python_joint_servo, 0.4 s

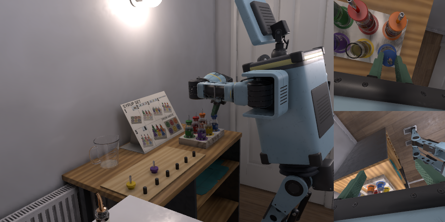R joints 145 93 -119 125 -72 93 129, 312 -394 1096, 2 25 -97, -100 8 0, 110. L joints 101 -4 -92 85 69 -90 -83, 456 -98 1012, 32 4 -95, 13 -99 0, 26. Torso joints 494. Base. Camera -429 1278 1470, 66 -71 -26, -74 -67 -5
right.servo_j([2.531, 1.623, -2.070, 2.183, -1.265, 1.616, 2.259])
right.gripper.move(0.110)
left.servo_j([1.756, -0.066, -1.600, 1.488, 1.198, -1.579, -1.449])
left.gripper.move(0.026)
torso.move(0.494)
base.move(0.000, 0.000, 0.000)

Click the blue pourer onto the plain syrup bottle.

left.servo_j([1.757, -0.066, -1.600, 1.488, 1.199, -1.579, -1.449])
